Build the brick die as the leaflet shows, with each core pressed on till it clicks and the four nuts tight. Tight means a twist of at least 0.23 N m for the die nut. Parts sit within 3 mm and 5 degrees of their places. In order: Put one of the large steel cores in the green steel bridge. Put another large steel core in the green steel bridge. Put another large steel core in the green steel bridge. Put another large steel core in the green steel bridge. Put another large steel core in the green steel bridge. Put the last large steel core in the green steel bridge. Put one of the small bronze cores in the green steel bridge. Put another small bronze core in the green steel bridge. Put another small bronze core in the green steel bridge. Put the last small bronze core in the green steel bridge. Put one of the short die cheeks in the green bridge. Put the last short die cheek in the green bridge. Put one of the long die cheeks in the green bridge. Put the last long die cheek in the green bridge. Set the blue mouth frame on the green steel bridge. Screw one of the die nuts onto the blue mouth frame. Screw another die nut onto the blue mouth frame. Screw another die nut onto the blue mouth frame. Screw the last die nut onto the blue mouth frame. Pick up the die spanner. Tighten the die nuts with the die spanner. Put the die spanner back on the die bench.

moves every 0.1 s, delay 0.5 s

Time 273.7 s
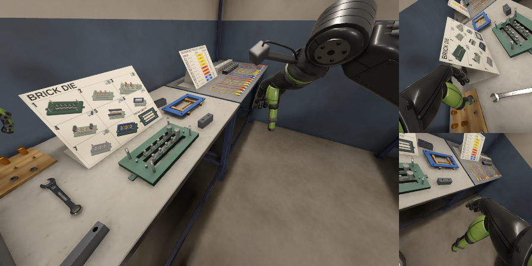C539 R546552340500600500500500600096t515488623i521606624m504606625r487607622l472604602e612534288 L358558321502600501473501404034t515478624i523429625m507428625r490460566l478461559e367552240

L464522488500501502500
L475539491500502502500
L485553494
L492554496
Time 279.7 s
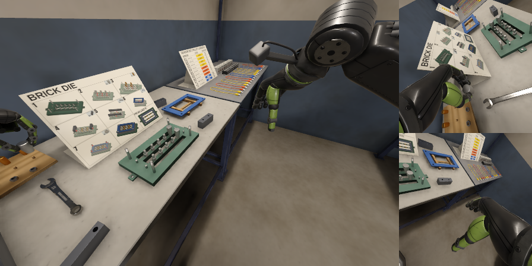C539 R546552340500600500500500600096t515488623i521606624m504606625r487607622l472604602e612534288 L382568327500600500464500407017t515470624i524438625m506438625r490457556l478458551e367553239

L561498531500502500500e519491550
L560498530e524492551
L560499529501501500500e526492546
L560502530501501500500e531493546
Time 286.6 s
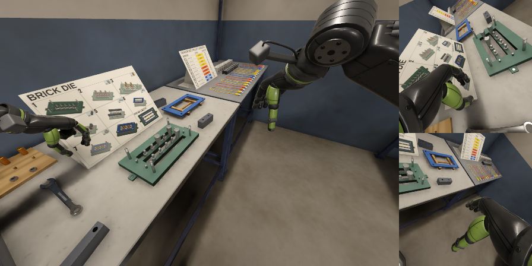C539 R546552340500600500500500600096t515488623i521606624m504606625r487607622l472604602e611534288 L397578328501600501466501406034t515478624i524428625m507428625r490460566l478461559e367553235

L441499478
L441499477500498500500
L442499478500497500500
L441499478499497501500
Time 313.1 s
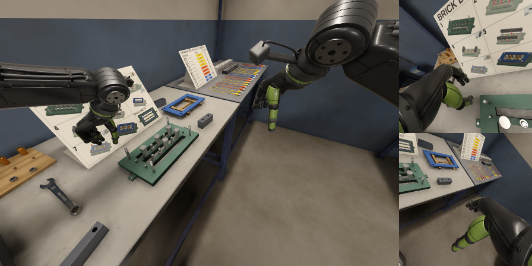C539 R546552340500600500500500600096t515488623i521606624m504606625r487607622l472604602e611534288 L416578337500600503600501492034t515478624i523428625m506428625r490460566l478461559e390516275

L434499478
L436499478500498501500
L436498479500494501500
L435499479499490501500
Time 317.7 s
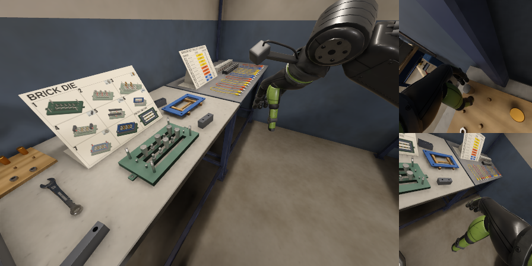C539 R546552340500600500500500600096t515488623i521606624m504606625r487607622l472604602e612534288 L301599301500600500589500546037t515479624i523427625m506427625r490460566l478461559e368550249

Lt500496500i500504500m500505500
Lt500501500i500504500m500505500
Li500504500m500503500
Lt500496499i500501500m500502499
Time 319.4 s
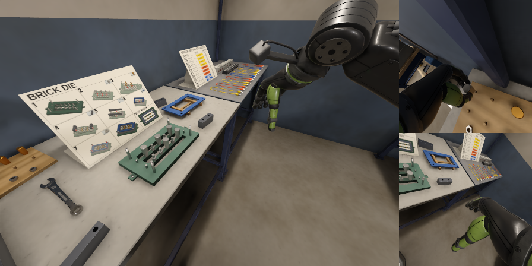C539 R546552340500600499500501600096t515488623i521606624m504606625r487607622l472604602e612534288 L303587301501600500592500540017t516469624i524436625m505439625r491460559l479461554e368549246

L566499517499522499500
L566500517499522499500r500499499l500499499
L568499518500522498500
L568499517500522498500
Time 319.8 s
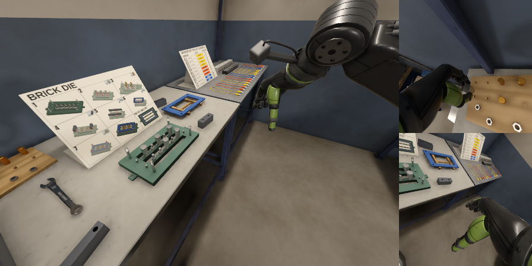C538 R546552340500600499500501600096t515488623i521606624m504606625r487607622l472604602e612534288 L323575307499600500600501509017t516469624i523436625m506439625r491459557l479460552e367554238

L568499517500522499500
L567500517499522499500
L568500518500522499500e504480519
L568500517500522499500
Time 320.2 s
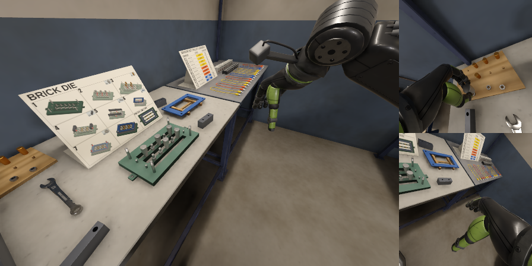C539 R546552340500600499500501600096t515488623i521606624m504606625r487607622l472604602e611534288 L352575314499600500597501476017t516469624i523436625m506439625r490458556l478458551e367554238

L568499517500522499500
L569500517499522498500
L568500517499522498500e514474533
L568500516500522499500e518474535
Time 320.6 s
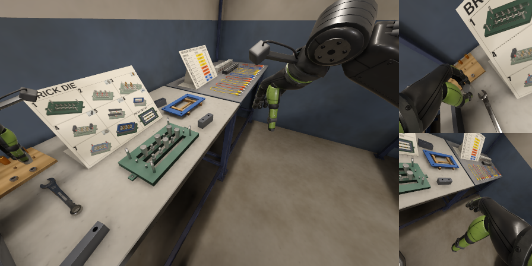C539 R546552340500600500500500600096t515488623i521606624m504606625r487607622l472604602e611534288 L380575322499600500584501446017t516469624i523436625m506439625r490458556l478458551e368548245

L567499516500521499500e521475536
L568501516500522499500e525478537
L568502516500522499500e528481538
L561508514499520499500e527489535
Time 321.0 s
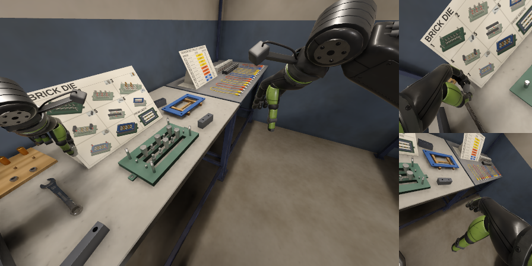C539 R546552340500600500500500600096t515488623i521606624m504606625r487607622l472604602e611534288 L409575329499600499562500421017t516469624i523436625m506439625r490458556l478458551e372537258

L551518512500519499500e522499530
L535526508500514499500e515506522
L516524503500507498500e507508512
L504518499
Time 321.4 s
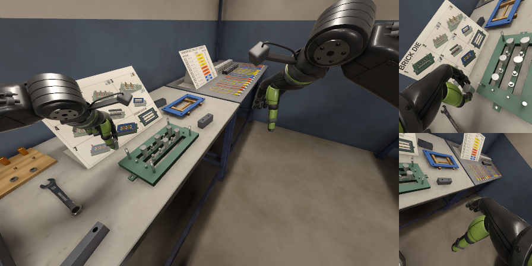C539 R546552340500600499500501600096t515488623i521606624m504606625r487607622l472604602e611534288 L438575337499600500533500406017t516469624i523436625m506439625r490458556l478458551e383527274

L500509498500500499500
Lt501482494i498512496m500507496r500499500
hold
hold
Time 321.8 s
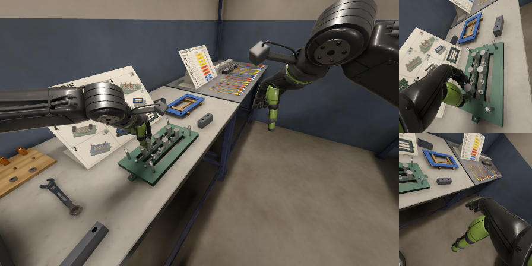C539 R546552340500600499500501600096t515488623i521606624m504606625r487607622l472604602e611534288 L456583341499600499510499400016t515469624i524436625m506441625r490458556l478458551e389528284

hold
hold
L499499499
hold
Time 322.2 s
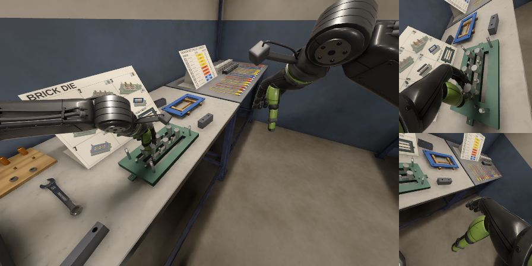C539 R546552340500600500500500600096t515488623i521606624m504606625r487607622l472604602e611534288 L457587341500600499509499400016t515469624i524436625m506441625r490457556l478458551e389529284

L499499499
hold
L500499499
Lm500506497
L498501499501500497500
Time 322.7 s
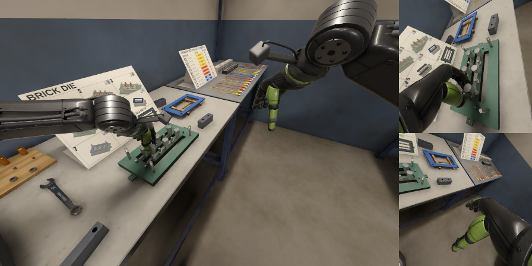C539 R546552340500600499500501600096t515488623i521606624m504606625r487607622l472604602e611534288 L456587342500600499509499400016t515469624i524436625m506441625r490457556l478458551e389529284

L496504498501500495500
L496506498501500496500
L498507499
L500508499
L500509499
L500509499
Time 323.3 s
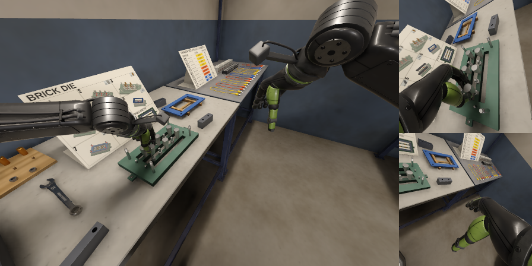C539 R546552340500600499500501600096t515488623i521606624m504606625r487607622l472604602e611534288 L456588341504600500509499400016t515469624i524436625m506441625r490457556l478458551e387531282

L500509499
L500508499
L500510499
L500511499
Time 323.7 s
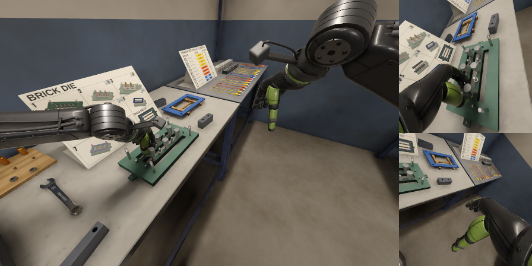C539 R546552340500600499500501600096t515488623i521606624m504606625r487607622l472604602e611534288 L455592341505600500509500400016t515469624i524436625m506441625r490457556l478458551e386533282

Lt504481494m500504499
L500506498t503481494i499509498m500506498
L500502498
L500499498
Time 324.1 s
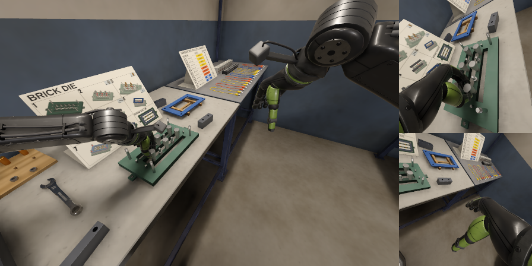C538 R546552340500600500500500600096t515488623i521606624m504606625r487607622l472604602e611534289 L455594342506600502509501400015t514469624i524436625m506442624r490457556l478458551e386535284

L500497499
hold
hold
hold
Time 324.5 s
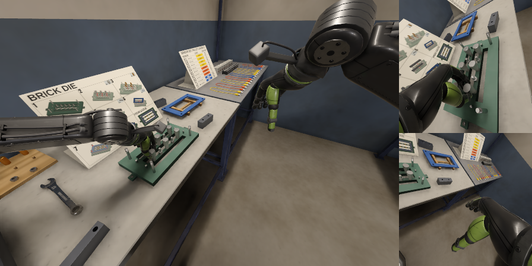C538 R546552340500600500500500600096t515488623i521606624m504606625r487607622l472604602e611534288 L455594342505600501509501400015t514469624i524436625m506442624r490457556l478458551e386535283

hold
L501497499
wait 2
Lt501490497i499506498m500504498
Lt500499500i500501500m500501500
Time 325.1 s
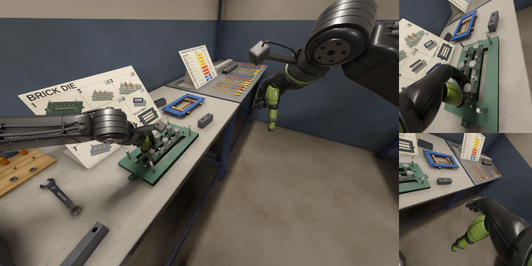C539 R546552340500600499500501600096t515488623i521606624m504606625r487607622l472604602e611534288 L455594341505600500509500400015t514469624i525436626m506441624r490457556l478458551e386535283

Lt500502500i500498500m500498500
Lt500504500i500496500m500496500
L501498498t501507500i500492500m500489500r500501502l500501501
Lt501507500i499494500m500488500r500503503l500502504
Lt501504500i499497500r500502506l501503504
Lm500497501r500501504l501501505
Li500501500r500500503
Lr500500502l500500503
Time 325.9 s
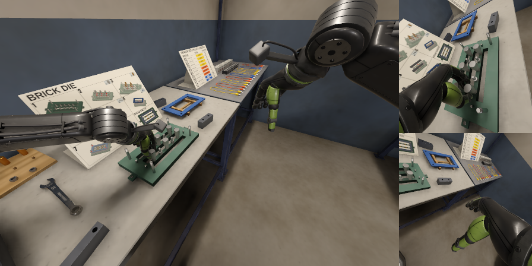C539 R546552340500600500500500600096t515488623i521606624m504606625r487607622l472604602e611534288 L455593341505600500509500400025t514474624i525431626m506436625r490457556l478458551e386534283

L500497499m500501500r500500502
L500494499r500500502l500500502e501495499
L500487499r500500502e500492497
L500478499r500500502e501490496
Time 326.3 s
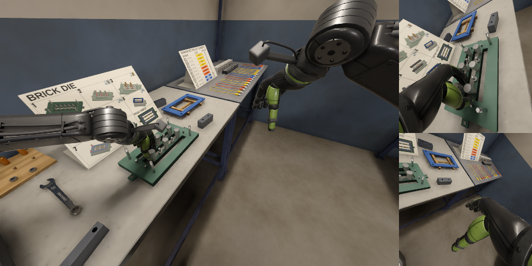C539 R546552340500600500500500600096t515488623i521606624m504606625r487607622l472604602e611534288 L455593341505600500509500400035t515478624i524428626m506428625r490459562l479461557e386534283

L500464499500501500500e500487494
L499449499500502500500e501482491
L491440498500503500500e497482485
L477442495500504501500e490489478
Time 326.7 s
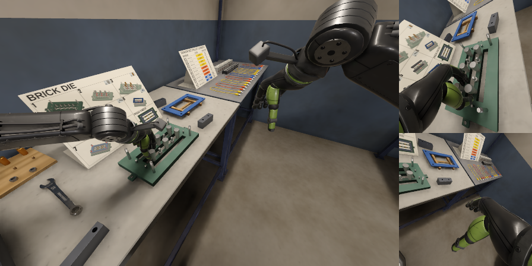C539 R546552340500600499500501600096t515488623i521606624m504606625r487607622l472604602e611534288 L455591341505600500509500400034t515478624i524429626m506428625r490460565l478461559e386533282

L460454492500504501500
L444474490500503501500
L435490489500503500500
L432497489500503500500
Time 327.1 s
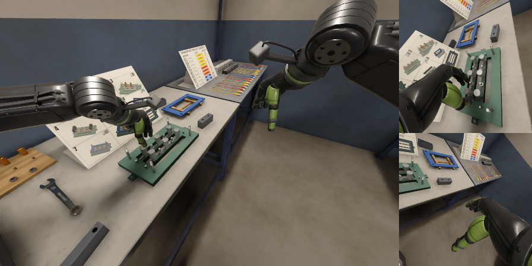C539 R546552340500600499500501600096t515488623i521606624m504606625r487607622l472604602e611534288 L454571341505600500506500400034t515478624i524429626m506429625r490460566l478461559e386526278

L433500488500504501500
L433500488500504502500
L433499488500503502500
L434499488499503501500
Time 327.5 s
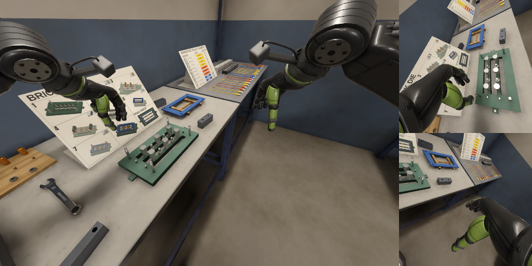C539 R546552340500600500500500600096t515488623i521606624m504606625r487607622l472604602e611534288 L431558338505600500501500400034t515478624i524429626m506429625r490460566l478461559e375532263

L434499488500504501500
L434500489500504502500
L434499489500503502500
L435499488500503501500
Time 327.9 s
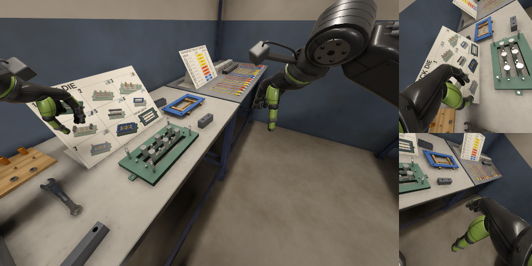C539 R546552340500600500500500600096t515488623i521606624m504606625r487607622l472604602e611534288 L402558333504600500496501400034t515478624i524429626m506429625r490460566l478461559e368544248

L434499488500504501500
L435499489500504502500
L437502489500503502500e503487512
L441509490500503502500e504484513
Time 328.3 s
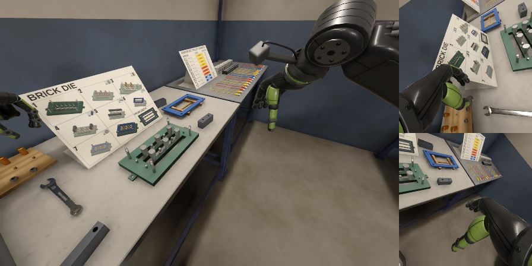C539 R546552340500600500500500600096t515488623i521606624m504606625r487607622l472604602e612534288 L372558328503600500490500400034t515478624i524429626m506429625r490460566l478461559e367550242

L449520491500503502500
L464540494500504502500
L479554496500504502500
L491555498500503502500
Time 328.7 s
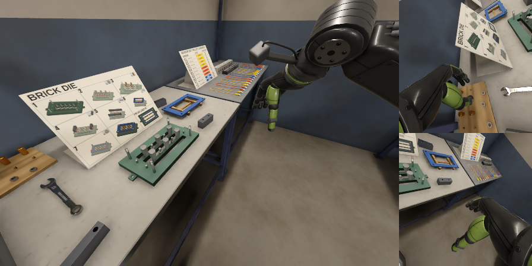C539 R546552340500600500500500600096t515488623i521606624m504606625r487607622l472604602e612534288 L343559323503600500485500401034t515478624i524429626m506429625r490460566l478461559e368547244

L498548499
L501534499
L502520499
L502508500
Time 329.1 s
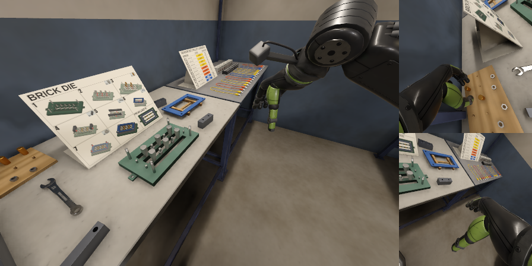C539 R546552340500600500500500600096t515488623i521606624m504606625r487607622l472604602e612534288 L326575321502600500479500402034t515478624i524429626m506429625r490460566l478461559e368547248

hold
hold
L501498499
hold
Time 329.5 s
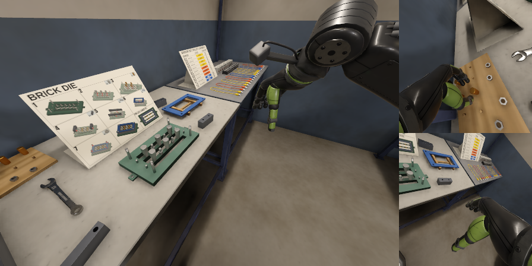C539 R546552340500600500500500600096t515488623i521606624m504606625r487607622l472604602e612534288 L325592320501600500478500402034t515478624i524429626m506429625r490460566l478461559e368552244

L501500499500501501500
L501505499
L502509499
L502510500
L501509500
L501507499
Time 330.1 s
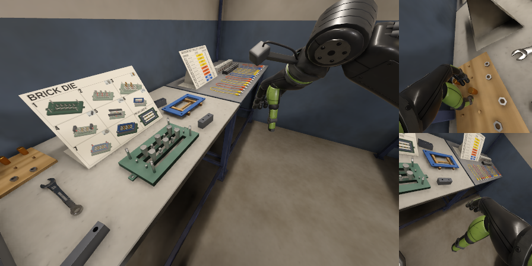C539 R546552340500600500500500600096t515488623i521606624m504606625r487607622l472604602e612534288 L325593321500600500477500403034t515478624i524429626m506429625r490460566l478461559e367552244

L501504499
hold
hold
hold
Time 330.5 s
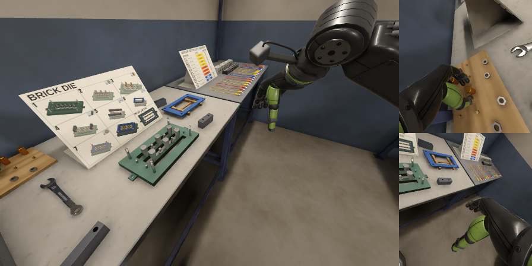C539 R546552340500600500500500600096t515488623i521606624m504606625r487607622l472604602e612534288 L326597321500600500477500403034t515478624i524429626m506429625r490460566l478461559e367553243

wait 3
L502498499
hold
hold
Lt500498500i500503500m500503500
Lt500496500i500506500m500505500
Lt500496500i500506500m500505500
